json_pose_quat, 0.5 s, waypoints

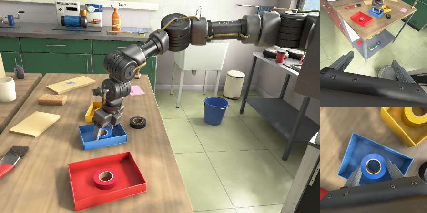R 563 -640 23, 9 -30 -95, -96 -29 0, 69. L 443 81 253, 12 -76 -64, -99 -9 -8, 110. Camera 977 34 535, -65 -62 -45, -71 70 7
{"right": {"position": [0.563, -0.640, 0.023], "rotation": [0.093, 0.794, -0.588, 0.125], "gripper": 0.069}, "left": {"position": [0.443, 0.081, 0.253], "rotation": [0.259, 0.658, -0.623, 0.335], "gripper": 0.110}}

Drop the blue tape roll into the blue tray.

{"right": {"position": [0.563, -0.639, 0.035], "gripper": 0.080}}
